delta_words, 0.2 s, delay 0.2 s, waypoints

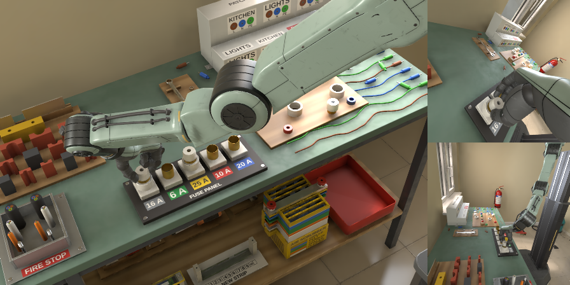R -232 891 790, -1 100 0, 65 0 76, 29, tips 18 32 149, 30 79 150, 7 79 149, -13 52 67. Base. Camera 975, -4 71 70, 100 6 0

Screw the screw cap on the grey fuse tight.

R right 1 down 1 ccw 19 open 5t500499500i500503500m500504500r500499501 B500500500
